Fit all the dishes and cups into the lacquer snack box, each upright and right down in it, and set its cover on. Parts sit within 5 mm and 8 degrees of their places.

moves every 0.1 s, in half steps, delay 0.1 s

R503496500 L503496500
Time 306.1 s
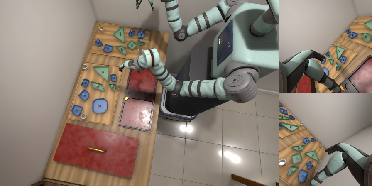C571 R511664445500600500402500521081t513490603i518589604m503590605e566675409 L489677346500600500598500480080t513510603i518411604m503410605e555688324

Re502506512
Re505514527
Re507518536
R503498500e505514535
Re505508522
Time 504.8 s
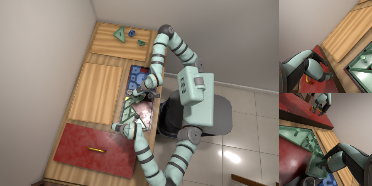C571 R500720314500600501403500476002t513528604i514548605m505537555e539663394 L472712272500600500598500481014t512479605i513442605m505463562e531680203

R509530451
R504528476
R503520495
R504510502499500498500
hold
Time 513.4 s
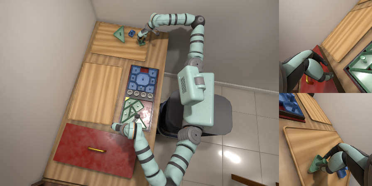C571 R508733439500600500402500479005t513526604i513550606m505537562e604690444 L472712272500600500598500481014t512479605i513442605m505463562e531680203

Rt500504500i501494500
Rt500503499i500496498
Rt500507498i501492497m501500497
R502486499i501493497
R503472497t501509498i502492498
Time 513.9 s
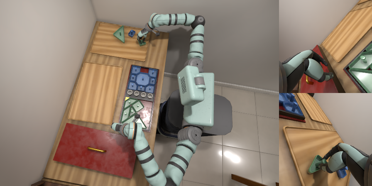C571 R508732439500600500402500479003t513527605i513548606m505537560e604690444 L472712272500600500598500481014t512479605i513442605m505463562e531680203

R502452490i501492498m500500497
R503434479499500498500
R503440451499498498500
R506460422500496500500m500500497
R506480404500494500500
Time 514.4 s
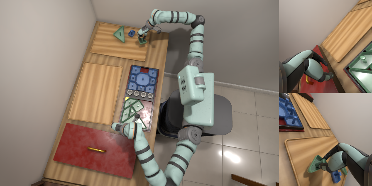C571 R508720429500600500403500478002t513528605i513548606m505537557e603689444 L472712272500600500598500481014t512479605i513442605m505463562e531680203

R507490396500494500500
R507496393500494500500
R507498393497492500500
R507496393497492500500
R508496391499494498500
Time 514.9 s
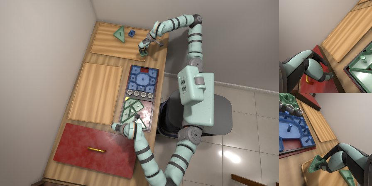C571 R510719400500600500404500472002t513528605i513548606m505537555e595687444 L472712272500600500598500481014t512479605i513442605m505463562e531680203

R508498391499494498500e437480490
R507498393498492501500
R507496393498492501500
R507496393499494498500
R507496393499494498500
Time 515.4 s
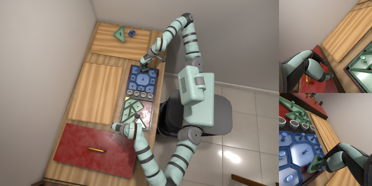C571 R511719370501600501406501466002t513528605i513548606m505537555e575681439 L472712272500600500598500481014t512479605i513442605m505463562e531680203

R507498393498494501500
R508498394498494501500e419466443
R508496394497492500500
R508496394497492500500
R508496394498494501500
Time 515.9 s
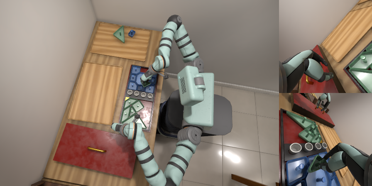C571 R513719337501600501408501460002t513528605i513548606m505537555e553671422 L472712272500600500598500481014t512479605i513442605m505463562e531680203

R507498396498494501500
R506500401497494500500
R506512422497496500500
R506526448
R502526475498498501500
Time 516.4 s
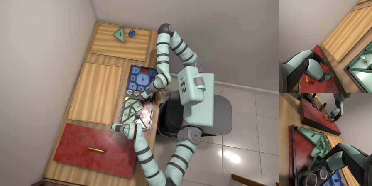C571 R514722317501600500410501457002t513528605i513548606m505537555e539666401 L472712272500600500598500481014t512479605i513442605m505463562e531680203

R502520493
R503510500
R503502503
hold
R501496502
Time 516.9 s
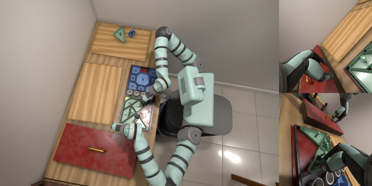C571 R514726316500600500410500456002t513528605i513548606m505537555e537668400 L472712272500600500598500481014t512479605i513442605m505463562e531680203

R501496502
R501500504500498503500
R499504506498496507500
R501510504
R501516502
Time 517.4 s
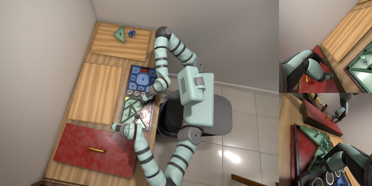C571 R513727316497600499411497454002t513528605i513548606m505537555e537670401 L472712272500600500598500481014t512479605i513442605m505463562e531680203

R503518500
R503518500
R501514502
R503510503
R504504502
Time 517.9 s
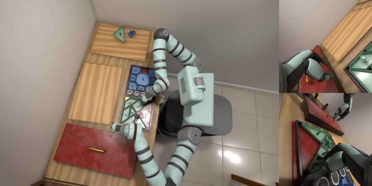C571 R513733316497600499411497454002t513528605i513548606m505537555e535672400 L472712272500600500598500481014t512479605i513442605m505463562e531680203

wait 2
Rt501506498i501493497m500500499
Rt500502499i500497499
Rt500499500i500501500m500500501
Rt500499500i500501500m500500501
Rt500498500i500502500
R501498502t500498500i500502500
Rt500495500i499506500
Rt500493500i499509499m500499503
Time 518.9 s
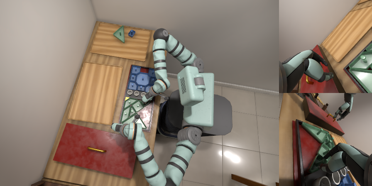C571 R513733316497600499411497454006t512525605i513551606m505537556e535672400 L472712272500600500598500481014t512479605i513442605m505463562e531680203

Rt500496500i499506499m500500504
Rt500499500m500500504
Ri500501500m500500504
R503486500
R503474503
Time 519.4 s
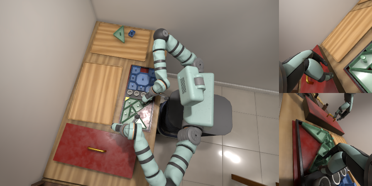C571 R513733316498600499411497454014t512521605i512558605m506536561e535672400 L472712272500600500598500481014t512479605i513442605m505463562e531680203

R500462516501504502500i500499500
R497456531500510500500
R493470558500518500500
R488488586500526500500
R486496602500530500500
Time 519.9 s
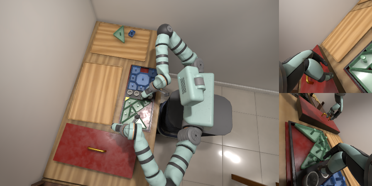C571 R511725326497600499407497464013t512521605i513558605m506536562e544668410 L472712272500600500598500481014t512479605i513442605m505463562e531680203

R484498609502532499500
R483496608502534499500
R483496608502534499500
R484498609502534499500
R484500609502534499500
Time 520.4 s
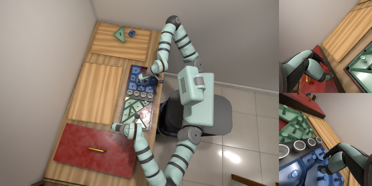C571 R507724355498600499400498494013t512521605i513558605m506536562e560673428 L472712272500600500598500481014t512479605i513442605m505463562e531680202

R483498608503534500500
R484498609503534500500
R484498609502534499500
R483498608502532499500
R482498609503534500500e537514519
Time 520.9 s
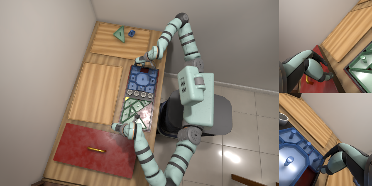C571 R502725385499600500403499526013t512521605i513558605m506536562e574680438 L472712272500600500598500481014t512479605i513442605m505463562e531680203

R482496609501534502500e531510513
R483496608501534502500
R484498609502534499500
R484498609502534499500
R483498608503534500500
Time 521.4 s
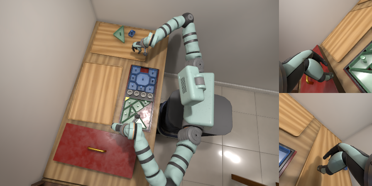C571 R496725418500600500418500557013t512521605i513558605m506536562e582683441 L472712272500600500598500481014t512479605i513442605m505463562e531680203

R483496608503534500500
R483498608500534500500
R483498608501534502500
R483498608503534500500
R484500599503530500500
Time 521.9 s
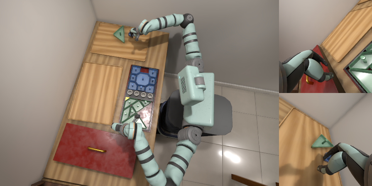C571 R492725448501600499440501580013t512521605i513558605m506536562e580685442 L472712272500600500598500481014t512479605i513442605m505463562e531680203

R485504588503526500500e467498491
R490508560501520502500
R496506532501512502500
R499504514
hold
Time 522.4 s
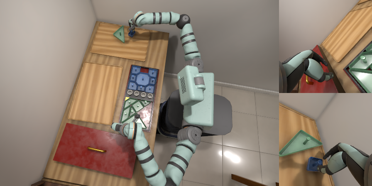C571 R489727462500600499453501588013t512521605i513558605m506536562e576685441 L472712272500600500598500481014t512479605i513442605m505463562e531680203

hold
hold
R502504496
R501514494t500502500i500498500
R500520497t501505499i501496499
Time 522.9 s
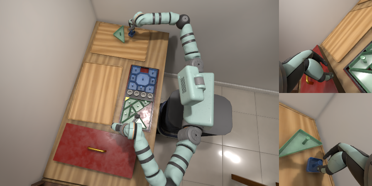C571 R489729462500600500453500588013t512521605i513557605m506536562e576685441 L472712272500600500598500481014t512479605i513442605m505463562e531680203

R502520499t500503500i500498500
R502514499t500505500i500496500
R503510497
Rt500504500i500495500
R502498499t500505500i501495500
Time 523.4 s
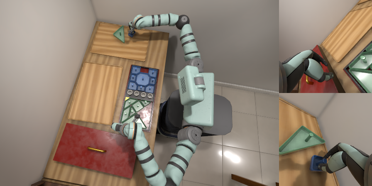C571 R489734462500600500453500588004t513527605i513552605m506536562e576686441 L472712272500600500598500481014t512479605i513442605m505463562e531680203

Rt500505500i501495500
Rt500501499i500498499
R502494499t501505498i501495498m500500499
R502484499t501507497i501493497m500500497
R503470497
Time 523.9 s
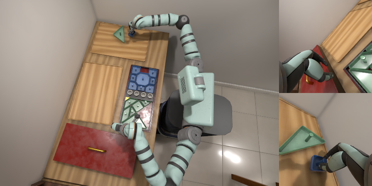C571 R489732462500600500453500588001t513529604i513550605m506536560e576686441 L472712272500600500598500481014t512479605i513442605m505463562e531680203

R505448491500496500500m500500497
R508432478500486500500m500500497
R517442452500470500500
R524460425501452502500
R530478408500440500500m500500498
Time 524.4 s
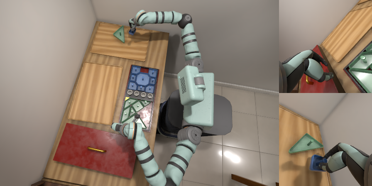C571 R492719452500600500435499576001t513529604i513550605m506537557e582685442 L472712272500600500598500481014t512479605i513442605m505463562e531680203

R530492399500434500500
R531498396500432500500
R532498395499432498500m500501498
R534496394499432498500
R532496395497432500500
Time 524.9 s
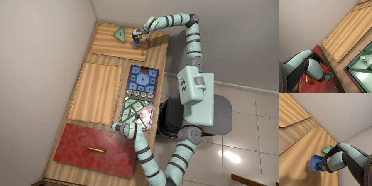C571 R500719424500600502402499522002t513529604i513550605m506537554e593686444 L472712272500600500598500481014t512479605i513442605m505463562e531680203

R532498395497432500500
R532498395499432498500
R532498395499432498500
R531498393497430500500
R531498396497432500500e471484493
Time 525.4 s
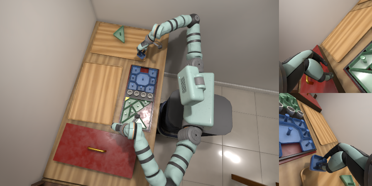C571 R508719395499600501409500458002t513529604i513550605m506538554e592686443 L472712272500600500598500481014t512479605i513442605m505463562e531680203

R530502405499438498500
R524514425499452498500
R517530449497466500500
R509530474497482500500
R505522491
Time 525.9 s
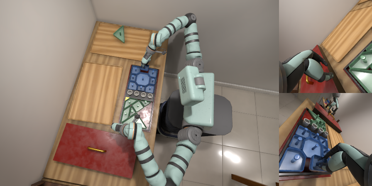C571 R513724378499600500432500427002t513529604i513550605m506538554e585684442 L472712272500600500598500481014t512479605i513442605m505463562e531680203

R503510497
hold
hold
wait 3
R501496502
hold
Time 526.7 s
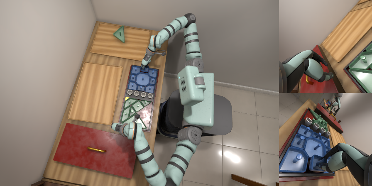C571 R513726378499600500432499426002t513529604i513550605m506538554e585684442 L472712272500600500598500481014t512479605i513442605m505463562e531680203

R503498500
hold
hold
R501500502500496500500
R503504503498494501500
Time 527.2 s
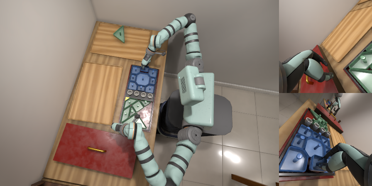C571 R513726378499600500433499426002t513529604i513550605m506538554e585684442 L472712272500600500598500481014t512479605i513442605m505463562e531680203

R503512500
R503518500500498500500
R502518499
R502518499
R503514500
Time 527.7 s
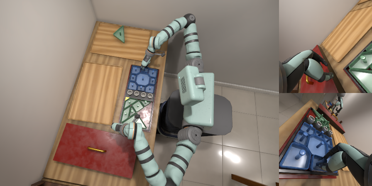C571 R513732378499600499435499424002t513529604i513550605m506538554e585685443 L472712272500600500598500481014t512479605i513442605m505463562e531680203

R503510500
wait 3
Rt500503499i500497499
Rt499500500i500499500
Rt500499500i500501500
Rt500498500i500502500
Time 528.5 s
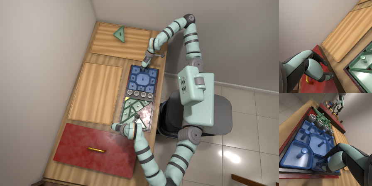C571 R513733378499600499435499424003t513529604i513551605m506538554e585686443 L472712272500600500598500481014t512479605i513442605m505463562e531680203

Rt500498500i500502500
Rt500497500i500503500
Rt500495500i500504500m500500502
Rt500495500m500501503
Ri500503500m500499506
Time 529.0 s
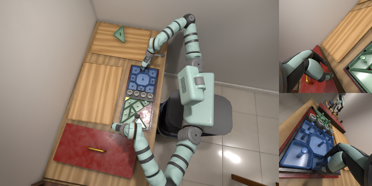C571 R513733379499600499435499424011t513524604i513556605m506538555e585686443 L472712272500600500598500481014t512479605i513442605m505463562e531680203

Rm500499506
R502492499t500499500
R502482499
R499468506500502500500m499500502
R493456516500506500500
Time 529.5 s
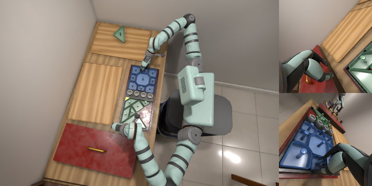C571 R513731379499600499435499424013t513522604i513558605m506537561e586685443 L472712272500600500598500481014t512479605i513442605m505463562e531680203

R481460537500510500500
R467476561500518500500
R456490578501524502500
R450496586503526500500
R449498589502526499500
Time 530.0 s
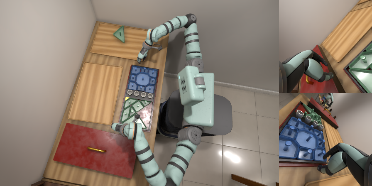C571 R504724394499600499424499436013t513522604i513558605m505537562e587686443 L472712272500600500598500481014t512479605i513442605m505463562e531680203

R449498589500528500500
R449498589501528502500
R449498589503528500500e474494493
R449498589503528500500
R449496589504526502500
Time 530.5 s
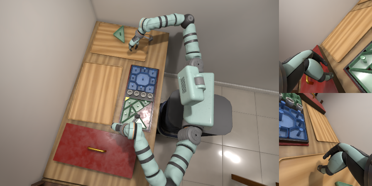C571 R490724419500600499410500457013t513522604i513558605m505537562e582686442 L472712272500600500598500481014t512479605i513442605m505463562e531680203

R449496589501526502500
R449498589501528502500
R448498590503528500500
R446498589503528500500
R450500583503526500500
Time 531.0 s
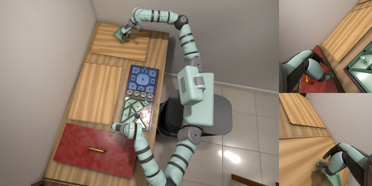C571 R475724444501600499402500481013t513522604i513558605m505537562e568687439 L472712272500600500598500481014t512479605i513442605m505463562e531680203

R456504576504524502500
R468506558504520502500
R481508534501512502500
R492506512501506502500
R500502503
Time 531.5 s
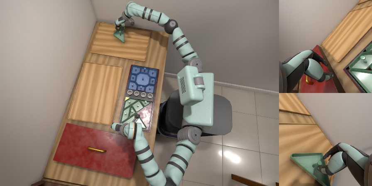C571 R466727460501600499400501498013t513522604i513558605m505537562e556690434 L472712272500600500598500481014t512479605i513442605m505463562e531680202

R502498499
hold
hold
hold
hold
R505496496
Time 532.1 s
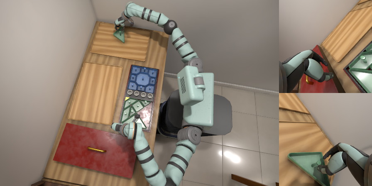C571 R465727460500600500400500499013t513522604i513558605m505537562e556690434 L472712272500600500598500481014t512479605i513442605m505463562e531680202

hold
hold
R503496497
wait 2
R503504495
R505514493t500501500i500498500
R503520495t500502500
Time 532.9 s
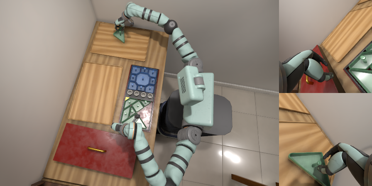C571 R466728460500600500400500499013t513522604i513558605m505537562e557691435 L472712272500600500598500481014t512479605i513442605m505463562e531680202

R503520497t500505499i500495499m500500497e493504498
R503516497t500503500i500496500m501500500
R503508497t500503500i500496500m500500501
R503504497t500502501
Ri500496500
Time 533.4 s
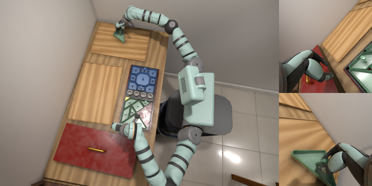C571 R466733459500600500400500499006t513526604i513553605m505536562e558691435 L472712272500600500598500481014t512479605i513442605m505463562e531680202

Rt500503500i500496500
Rt500504500i500496500
Rt500505500i500501500
Rt500502499i500497499m500500499
R502490499t500506498i501492498m500500498
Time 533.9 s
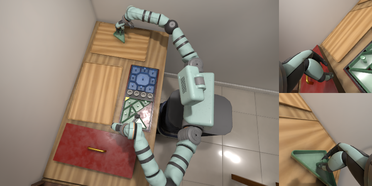C571 R466733459500600500400500499002t513529605i513551606m505537563e558691435 L472712272500600500598500481014t512479605i513442605m505463562e531680202

R502480499m500500497
R504460492t500507498i501492498
R507438484m500500497
R515432464
R523448437500502500500t501507498m500500497
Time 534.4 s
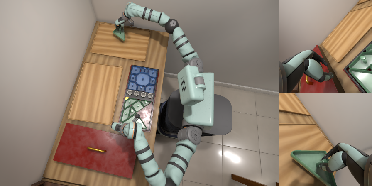C571 R467722456500600500400500499002t513528604i513549606m505537559e559687435 L472712272500600500598500481014t512479605i513442605m505463562e531680202

R528470414500504500500
R530486402500504500500
R534494397500504500500m500500498e531480506
R532496395499504498500e524482501
R532496395497504500500e513482497
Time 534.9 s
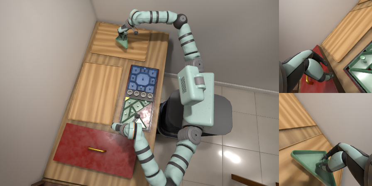C571 R475719430500600501400500503002t513528604i513549606m505537556e572681438 L472712272500600500598500481014t512479605i513442605m505463562e531680203

R532498395497504500500e506484495
R534498394499504498500
R532496395499504498500
R534496397499504498500
R534496397499504498500
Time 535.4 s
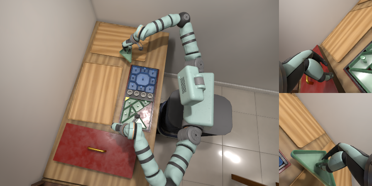C571 R483719401500600501400500508002t513528604i513549606m505537555e572676436 L472712272500600500598500481014t512479605i513442605m505463562e531680203

R532496395499504498500
R531496396499504498500
R532496398497504500500e464462460
R533496399498504501500e463458453
R535496398500504500500e458462446
